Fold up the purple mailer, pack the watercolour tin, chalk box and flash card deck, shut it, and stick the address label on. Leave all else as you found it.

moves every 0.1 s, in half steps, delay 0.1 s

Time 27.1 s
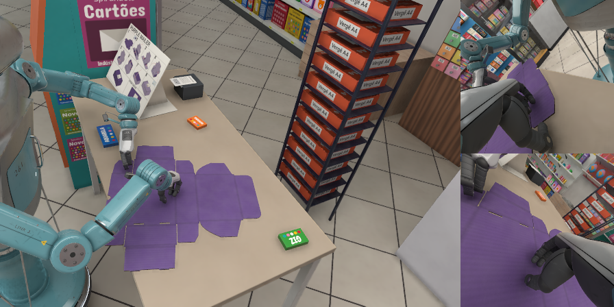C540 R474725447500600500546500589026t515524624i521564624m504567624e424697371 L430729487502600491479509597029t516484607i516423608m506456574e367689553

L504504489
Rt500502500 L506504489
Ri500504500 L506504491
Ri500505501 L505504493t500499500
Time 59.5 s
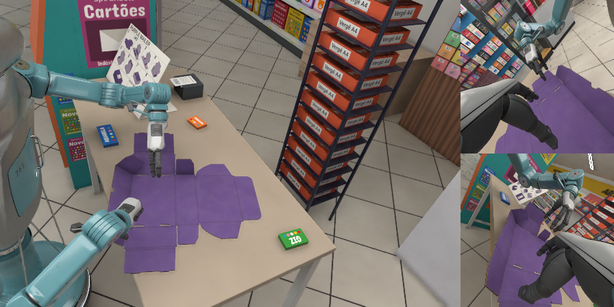C540 R453709404506597525526474593047t515505622i515590625m506544574e399700326 L461695452500600498480502598084t515500626i521403627m504399626e413678521

R474514480511496496500t500504491i501491484 L495564474502500500500t501500500i500498499m500502500
R474518482509496496500t500503494i500498492 L498568488t500509498i500492498m500498500
R475520486508496499500t499502499i499500501 L499572496
R478522490506496499500t500509498i500494501m500500498 L500570500
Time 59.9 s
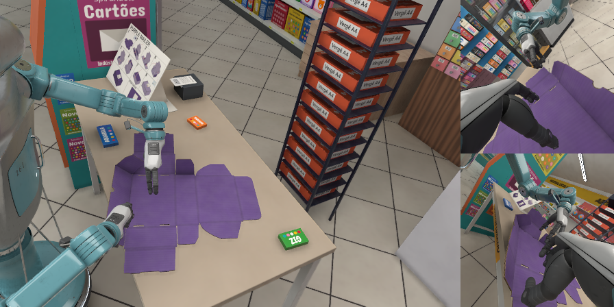C540 R448712400508594533522466591032t516514608i516578608m506544574e389701322 L460707446500600500480500598085t515502626i521404627m504400625e411684517

R482522491504498499500t500501500i501498499m501500500 L500564500
R485524495502498500500t500505500i501494497m500500498 L500554500
R487522496t500497500i500503499m500500501 L500540500
R487522498 L498530500
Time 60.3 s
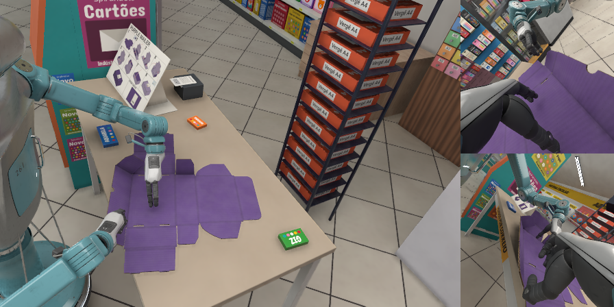C540 R444716399508593536520463591025t516519607i516575608m506544573e383702320 L460720446500600500480500598093t515507625i521399626m504399625e408690517

R487522498 L500524500
R487522498i500501500m500500501 L500524500
R489522498 L500524500
R491522498 L498532502
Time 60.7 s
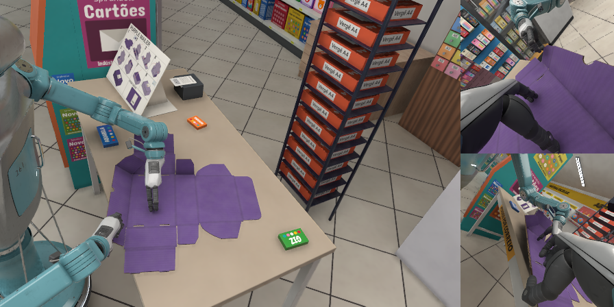C540 R441721398508593536520463591029t516517607i516577608m506544574e379703320 L460725446501600499480501598094t515508624i521399626m505400625e406692517

R496516499 L499532504
L499532504m499497501
Lm499497502
Lt501497501i501500499m499496502
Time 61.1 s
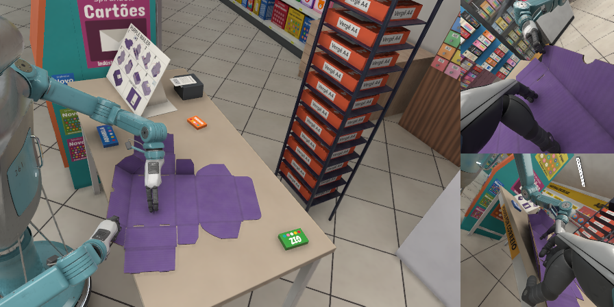C540 R439724398508593536520463591029t516517607i516577608m506544574e377703320 L460726445502600498480502598095t515510624i521399626m505401624e406692517

Li501500499
Li501499499m499495502
Lt500496501i500498498
R506500499 Li500497498m498494502
Lt500495501i500495497m498493502
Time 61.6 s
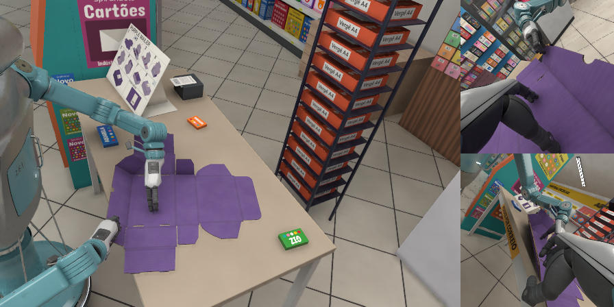C540 R439724398508593536520463591029t516517607i516577608m506544574e377703320 L460725445502600497480503598093t515510624i521402626m505401625e406693517

Li500493496m498493501
R504502501 Lt500495501m498493501
Lt500495501i500499499m498492500
Lt500494501i500501501
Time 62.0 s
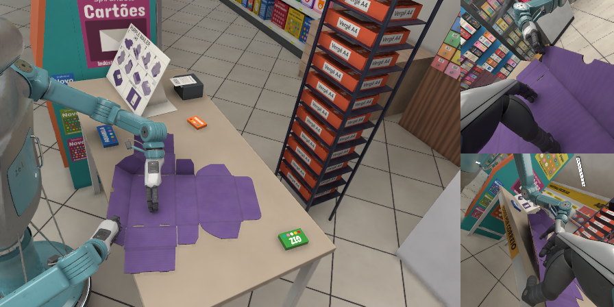C540 R440724398508593536520463591029t516517607i516577608m506544574e377703320 L460725446502600497480503598096t515509624i521396623m505400626e406693517

R500500510
R498500531 Li500502501m497492500
R500496545 Lt500494502
R509490547498498500500 Lm497492500
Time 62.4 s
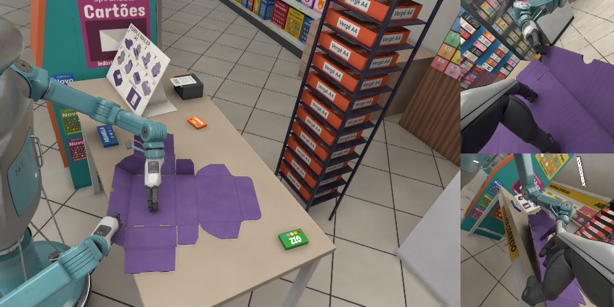C540 R439724402508593536520463591029t516517607i516577608m506544574e378704321 L460725446502600498480503598095t515509624i521398625m504400625e406693517

R520480543492494501500 Lt501494502m497491500
R538470538484490503500
R544464541480488504500
R541470553478488504500
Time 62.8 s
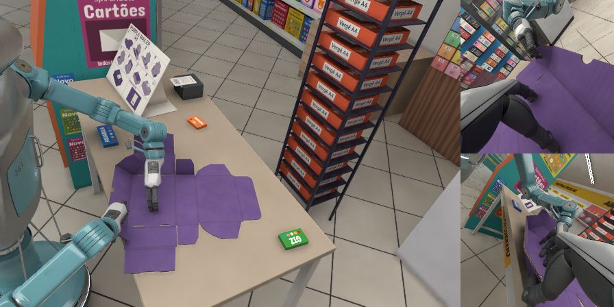C540 R444719410505596529516470594029t516516607i516577608m506544574e390705327 L460726446502600498480503598094t515508624i521399625m504399625e406693517

R526478562480488504500t499500499 Lm498492501
R513490569480488502500 Lt501494501m499494501
R501504569484488501500 Lm499496501
R490518565488488500500e530506563 Lt500494502i500503501m501501501
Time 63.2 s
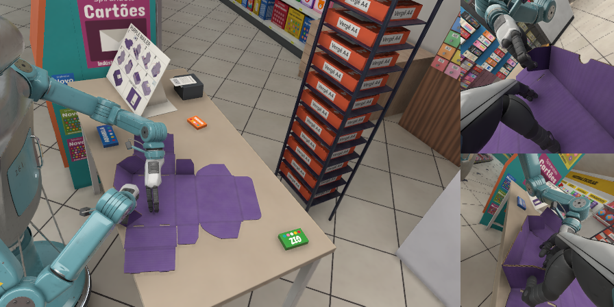C540 R448715423501599515507485599029t516516607i516577608m506544574e408703340 L460726446502600498480502598096t515509624i521399625m503394625e406693517

R480526555494490501500 Lt500489503i500507502m501505501
R477530541498494500500 Lt500484503i500509502m501508501
R479532526500496500500t501500500 Lt500485503m501507501
R481530520 Lt500484503m501507501
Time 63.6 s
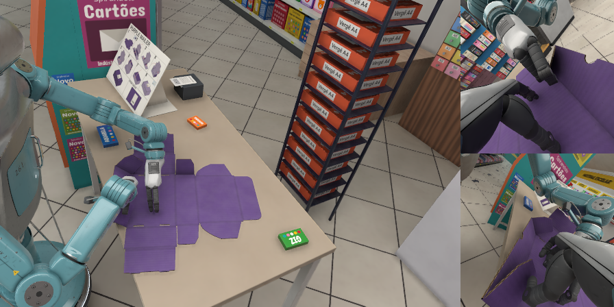C540 R443720433500599510501490599029t515516607i516577608m506544574e412705350 L461726445502600498480502598095t515509624i521402626m503395625e406692517

R486518513
R494504503
R499472486498502500500 Lt500486503i500505501
R500434467498506500500 Lm501506501
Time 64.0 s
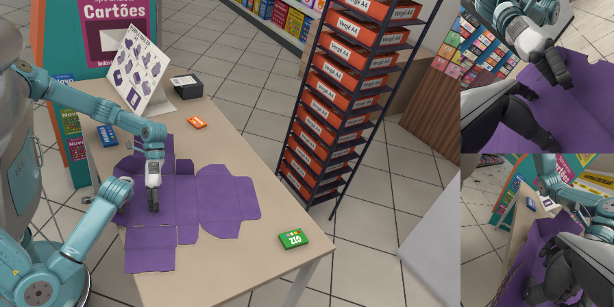C540 R441723435500599511500489599029t516516607i516577608m506544574e410707351 L461726445502600498480502598095t515509624i521402626m503394625e406692517

R515416452498508500500 Lt500487503
R547424444500508502500 Lt500486503
R575448443502508502500
R594476446502510502500
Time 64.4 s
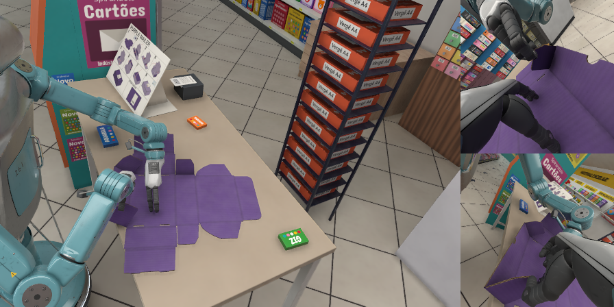C540 R446706425500599510506490599029t516516607i516577608m506544574e415700346 L461726445501600498480502598095t515508624i521402626m503394624e406692517

R601502453502510500500
R606522458502510500500
R607534462502512500500
R607536464500512500500
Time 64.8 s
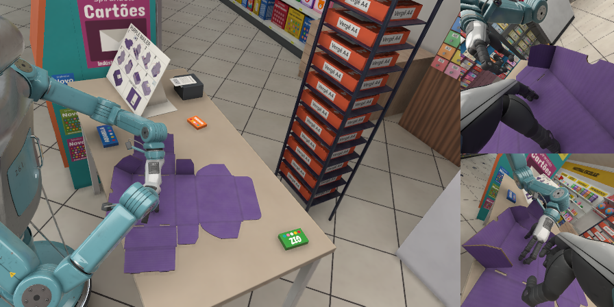C540 R467707415501599512513488598029t516516607i516577608m506544574e419695344 L461726445501600498479502598095t515508624i521402626m503394624e406692517

R604542468500510498500
R601550473498510498500
R590564479
R571576489494504499500
